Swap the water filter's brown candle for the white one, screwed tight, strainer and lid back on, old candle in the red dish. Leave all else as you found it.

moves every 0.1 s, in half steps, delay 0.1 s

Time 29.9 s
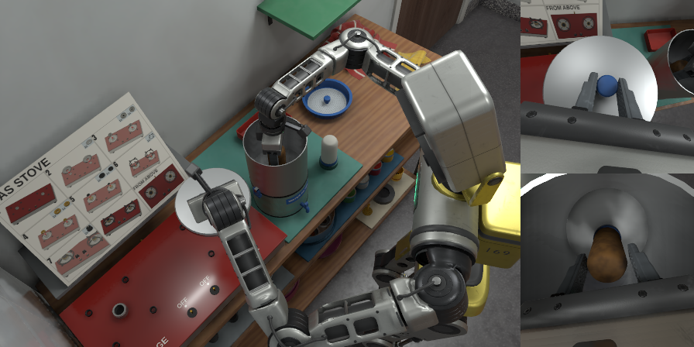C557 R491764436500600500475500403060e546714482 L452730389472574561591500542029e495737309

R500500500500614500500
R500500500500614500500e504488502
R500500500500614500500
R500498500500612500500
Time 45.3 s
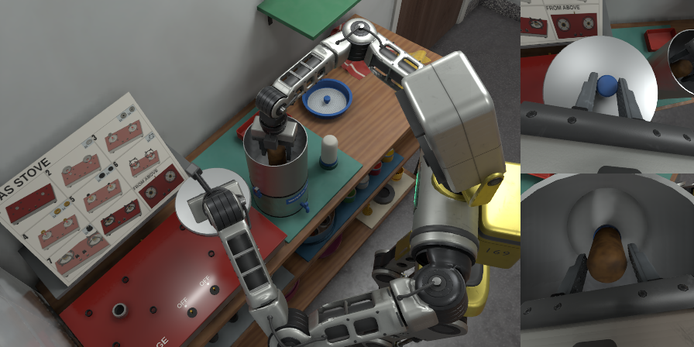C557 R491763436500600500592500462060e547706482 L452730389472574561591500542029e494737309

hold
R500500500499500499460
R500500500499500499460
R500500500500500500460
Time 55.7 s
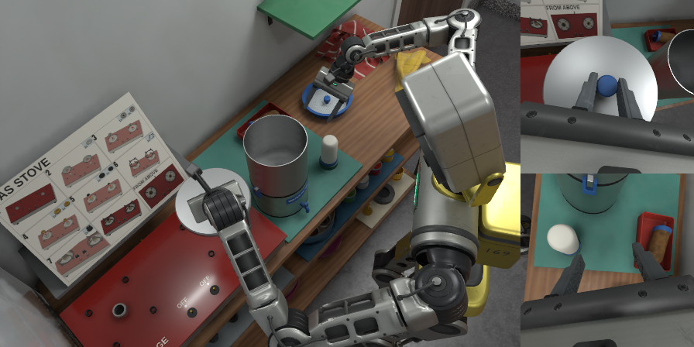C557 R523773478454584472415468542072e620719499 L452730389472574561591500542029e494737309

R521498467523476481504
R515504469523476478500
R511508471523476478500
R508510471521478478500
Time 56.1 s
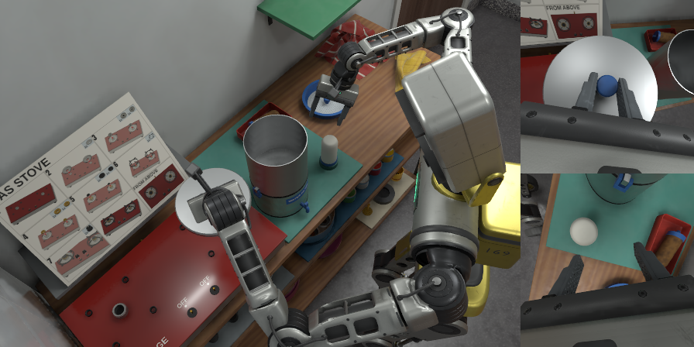C557 R528773472470594482406475522076e614719500 L452730389472574561591500542029e494737309

R507510469519478477504e433492510 Le500500500
R507510472519476477500
R508508473518476478500
R508508476512482481500
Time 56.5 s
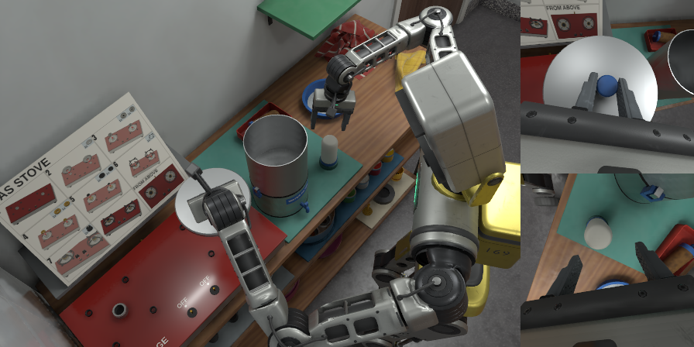C557 R529775466488599493401489502080e600718502 L452730389472574561591500542029e494737309

R503506483509488486500
R502502493506492492500
hold
R500500500
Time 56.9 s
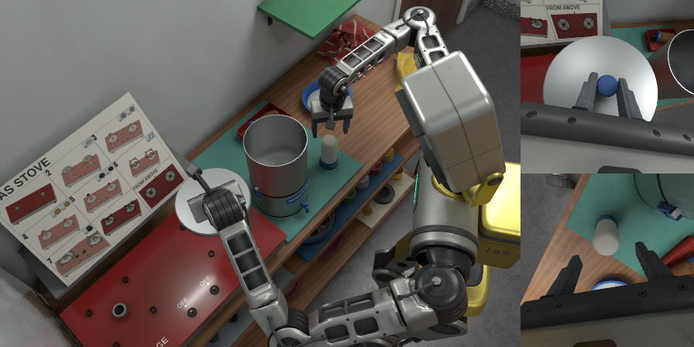C557 R530776462500600500400500491080e590718502 L452730389472574561591500542029e494737309

hold
R500502500500500500492
R501516499
R500534497500500500497
R500554497
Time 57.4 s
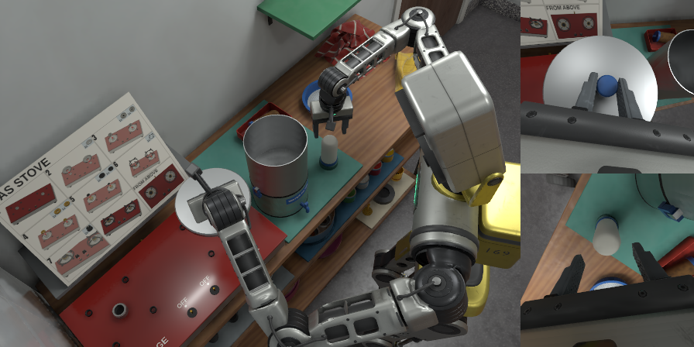C557 R530777462500600501400500491072e590718502 L452730389472574561591500542029e494737309

R500568500
R501562501
R500544500
R500522500
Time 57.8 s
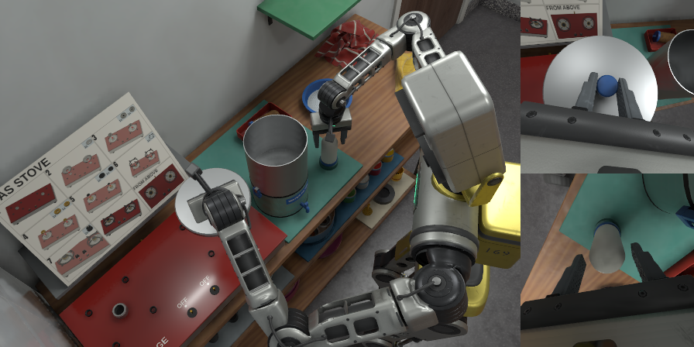C557 R530790462500600501400500491068e589722502 L452730389472574561591500542029e494737309

hold
hold
R500500500499500501460
R500500500499500501460
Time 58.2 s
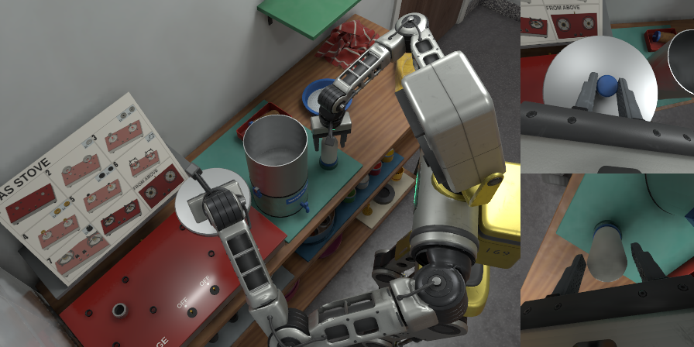C557 R530793462500600501400500491068e588722502 L452730389472574561591500542029e494737309

R500500500500500500460
R500500500500500500490
R500500500500500500490
R500500500500500500490
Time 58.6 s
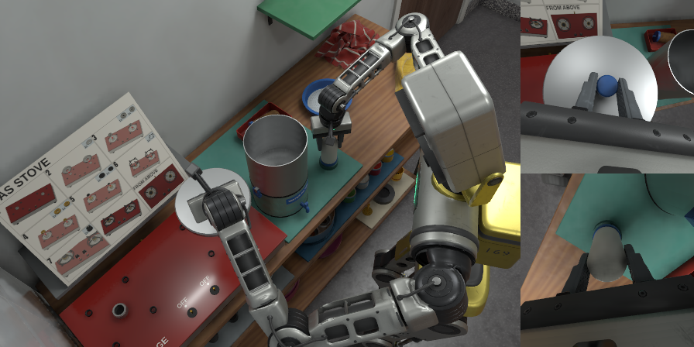C557 R530793462500600500400500491050e589722502 L452730389472574561591500542029e494737309

hold
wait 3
R500478500
R500454500
R499424499500496500500
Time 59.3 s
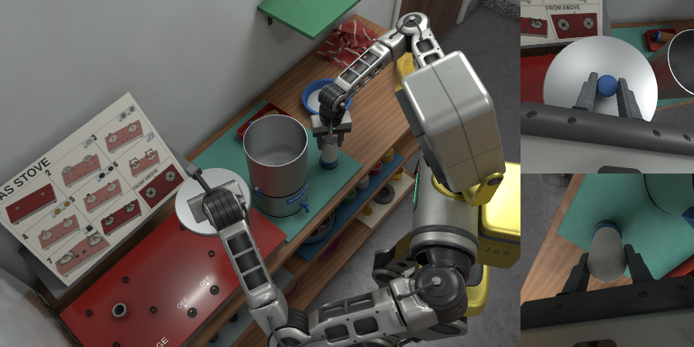C557 R530790462500600500400500491050e589722502 L452730389472574561591500542029e494737309

R497404497500490500500
R493392495500482500500e496468498
R490390495500474500500e490464498
R487392495500470500500
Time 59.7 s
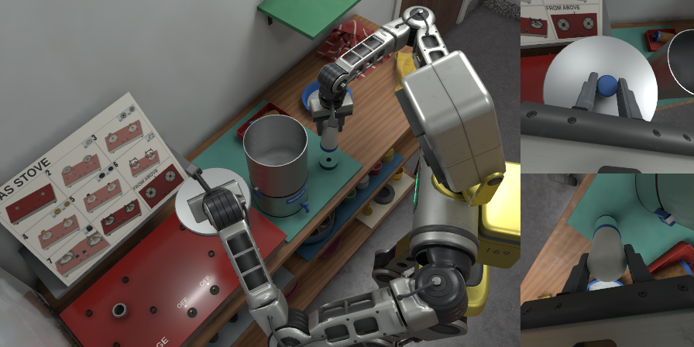C557 R529770461499600500402499481050e590717502 L452730389472574561591500542029e494737309

R487394495500470500500
R487392495499470501500
R486392494499470501500
R479396489500470500500
